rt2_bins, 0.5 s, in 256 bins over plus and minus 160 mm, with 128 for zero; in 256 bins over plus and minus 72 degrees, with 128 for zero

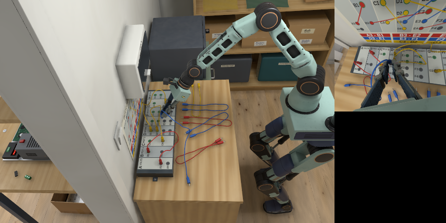R 683 43 948, 54 19 -82, 34 -94 0, 12. Base. Camera 506 942 2005, 12 -65 -75, -99 -7 -10

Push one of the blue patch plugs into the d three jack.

0 128 129 106 130 130 125 255 128 128 128
